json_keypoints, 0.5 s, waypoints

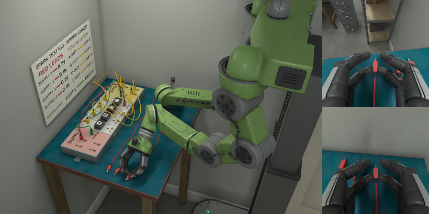R 426 -277 29, 10 -76 -64, -99 -13 0, 18, tips 18 -17 147, 18 17 147, -18 12 144, -18 -11 144. L 428 240 30, 12 76 -64, 99 -15 0, 18, tips 18 17 146, 18 -17 146, -18 -11 145, -18 11 145. Base. Camera 20 1010 1092, 26 -72 -64, -93 -36 2
{"right": {"points": [413.6, -185.3, 106.1, 444.5, -274.2, 29.2, 406.6, -279.1, 29.2], "thumb": [18.4, -17.1, 146.6], "index": [18.4, 17.1, 146.5], "middle": [-18.4, 12.2, 144.3], "ring": [-18.4, -10.7, 143.8]}, "left": {"points": [413.1, 148.7, 106.7, 446.6, 236.6, 29.8, 408.6, 242.6, 29.7], "thumb": [18.5, 17.2, 146.5], "index": [18.4, -17.3, 146.5], "middle": [-18.4, -11.5, 145.0], "ring": [-18.4, 11.4, 145.0]}, "base": [0.0, 0.0, 0.000]}

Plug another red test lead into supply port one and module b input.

{"right": {"points": [470.4, -220.5, 201.1, 491.5, -275.5, 94.8, 454.3, -267.2, 90.1], "thumb": [18.4, -17.3, 146.6], "index": [18.4, 17.4, 146.6], "middle": [-18.4, -2.4, 137.7], "ring": [-18.4, 3.7, 137.2]}, "left": {"points": [491.1, 173.0, 201.0, 513.1, 227.1, 94.4, 475.4, 219.4, 89.8], "thumb": [18.5, 17.3, 146.5], "index": [18.4, -17.0, 146.4], "middle": [-18.4, 3.3, 138.3], "ring": [-18.4, -3.3, 138.2]}}
